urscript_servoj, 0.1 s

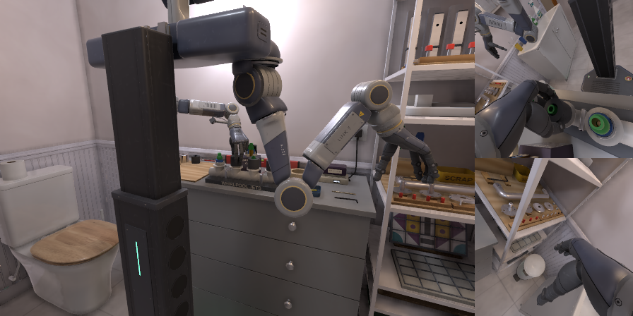R joints 103 29 -30 118 22 -105 1, 209 -565 188, 0 1 -100, 50 -87 -1, 96, tips 15 -12 123, 21 106 124, 4 106 125, -13 107 122, -28 104 102. L joints 27 79 -95 76 118 -80 -89, 425 47 124, 0 -1 -100, 68 73 -1, 45, tips 15 -16 124, 25 -76 126, 6 -76 125, -10 -43 56, -22 -42 51. Torso joints 681. Base. Camera -524 -485 388, 85 47 -24, 48 -88 -1
servoj([1.8030, 0.5013, -0.5244, 2.0667, 0.3815, -1.8307, 0.0226]) # right
rq_move(0) # right
set_thumb([0.015, -0.012, 0.123]) # right
set_index([0.021, 0.106, 0.124]) # right
set_middle([0.004, 0.106, 0.125]) # right
set_ring([-0.013, 0.107, 0.122]) # right
set_little([-0.028, 0.104, 0.102]) # right
servoj([0.4724, 1.3752, -1.6507, 1.3201, 2.0563, -1.3953, -1.5574]) # left
rq_move(135) # left
set_thumb([0.015, -0.016, 0.124]) # left
set_index([0.025, -0.076, 0.126]) # left
set_middle([0.006, -0.076, 0.125]) # left
set_ring([-0.010, -0.043, 0.056]) # left
set_little([-0.022, -0.042, 0.051]) # left
set_torso([0.681])
set_base([0.000, 0.000, 0.0000])

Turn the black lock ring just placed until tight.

servoj([0.3664, 1.3938, -1.6517, 1.2086, 2.0712, -1.5479, -1.7685]) # left
rq_move(173) # left
set_thumb([0.013, -0.030, 0.122]) # left
set_index([0.023, -0.068, 0.125]) # left
set_middle([0.006, -0.068, 0.123]) # left
set_ring([-0.010, -0.042, 0.056]) # left
set_base([0.000, 0.000, 0.0001])
